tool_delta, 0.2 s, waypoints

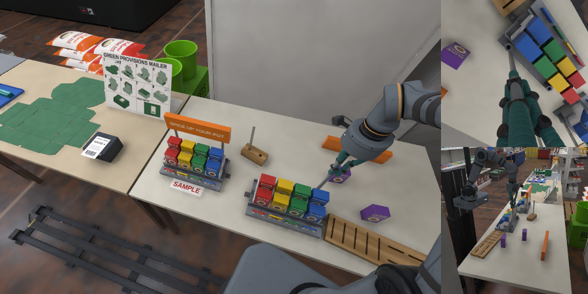R 382 577 326, 0 100 0, -32 0 -95, 11. Base. Camera 817, 0 81 59, 100 0 0

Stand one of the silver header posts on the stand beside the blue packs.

R509504509500501499498 B500500500
